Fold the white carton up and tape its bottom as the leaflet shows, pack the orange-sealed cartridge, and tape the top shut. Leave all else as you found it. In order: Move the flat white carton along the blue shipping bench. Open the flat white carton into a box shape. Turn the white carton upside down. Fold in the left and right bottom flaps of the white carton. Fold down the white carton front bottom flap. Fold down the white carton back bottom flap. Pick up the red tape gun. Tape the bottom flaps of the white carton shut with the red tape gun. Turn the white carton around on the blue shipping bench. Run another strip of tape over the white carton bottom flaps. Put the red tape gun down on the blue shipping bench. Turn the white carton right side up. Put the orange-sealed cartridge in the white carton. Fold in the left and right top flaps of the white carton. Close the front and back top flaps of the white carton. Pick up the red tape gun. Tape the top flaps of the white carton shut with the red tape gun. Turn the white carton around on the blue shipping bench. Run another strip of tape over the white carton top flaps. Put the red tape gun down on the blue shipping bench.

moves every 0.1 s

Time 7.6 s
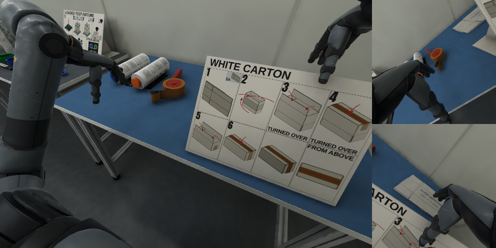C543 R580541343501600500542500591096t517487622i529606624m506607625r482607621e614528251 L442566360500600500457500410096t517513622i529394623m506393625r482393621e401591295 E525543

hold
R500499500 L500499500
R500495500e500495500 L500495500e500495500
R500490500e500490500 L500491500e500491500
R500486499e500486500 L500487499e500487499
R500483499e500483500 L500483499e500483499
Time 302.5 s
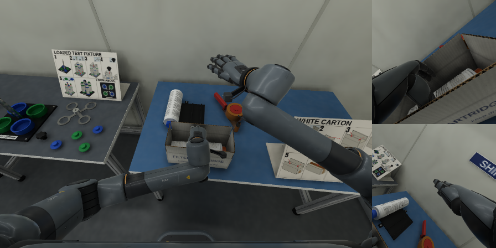C552 R532589363489591540476458588028t559603574i533643596m506653602r478644597e610588270 L517655346501598520494520402072t517498624i528408625m506410625r483408621e432613275 E500552

L500477500504500500500t499508498m500496499
L500474500
L500471500501500500500t500501499e498495507
L500469500t500500499m500496500e499494508
L500470500t500499500m500499501e501495507
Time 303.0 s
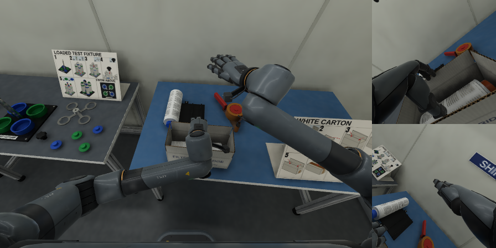C552 R532589363489591540476458588028t559603574i533643596m506653602r478644597e610589270 L517640346501597524494524403081t517504622i528408625m506406624r483408621e431611278 E500552

L501469500t500496501m500501501e502496508
L500476500t500496501m500502500
L500489500t500496501
hold
hold
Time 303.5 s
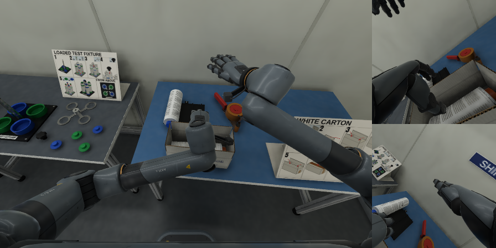C552 R532589363489591540476458588028t559603574i533643596m506653602r478644597e610588270 L517630346501597524494524403075t517499624i528408625m506408624r483408621e432610280 E500552

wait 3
L501501499
hold
L500500500
hold
hold
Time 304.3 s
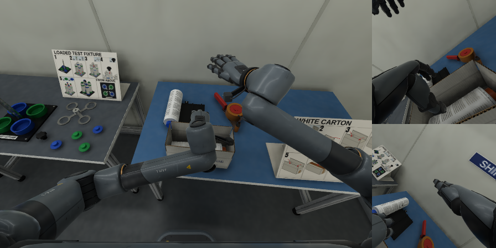C552 R532589363489591540476458588028t559603574i533643596m506653602r478644597e610588270 L517630346501597524494524403075t517499624i528408625m506408624r483408621e432610280 E500552

R499506493497504505500 L495489500497497495500
R499512484493509511500 L489480500494493490500
R498517477489513516500 L484483499492489486500
R498519475487516519500 L480491499490487483500
R499519475486517520500 L479495499489487482500
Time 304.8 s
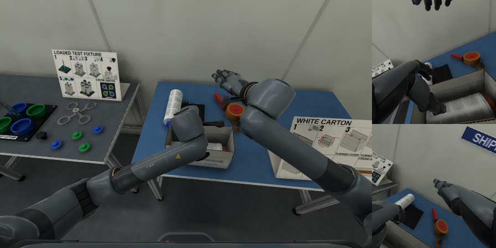C552 R531596354474592530502470595028t559603574i533643596m506653602r478644597e608597264 L511624346519597514512511401075t517499624i528408625m506408624r483408621e430613275 E500552

R500518477486517520500 L479496499488486482500e495509481
R502516479486517520500 L479497499488486482500e496508481
R504515481486517520500 L480497499489486482500
R506515483486517521500 L479497499489486481500
R508514485486517521500 L479497499489486481500
